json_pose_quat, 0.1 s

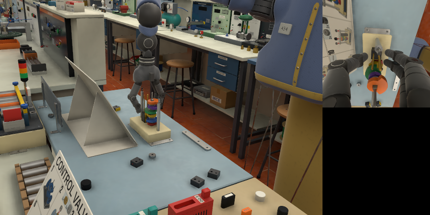R 667 -250 102, -1 0 -100, -100 0 1, 44, tips 0 -34 177, 15 33 178, -15 32 178. Base. Camera 1208 801 567, -47 -80 -37, -87 49 3
{"arm": {"position": [0.667, -0.250, 0.102], "rotation": [0.003, 0.707, -0.708, -0.001], "gripper": 0.044, "thumb": [0.000, -0.034, 0.177], "index": [0.015, 0.033, 0.178], "middle": [-0.015, 0.032, 0.178]}, "base": [0.000, 0.000, 0.000]}

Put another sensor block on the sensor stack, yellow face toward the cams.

{"arm": {"position": [0.667, -0.250, 0.147], "rotation": [0.004, 0.708, -0.707, -0.001], "index": [0.015, 0.032, 0.178]}}
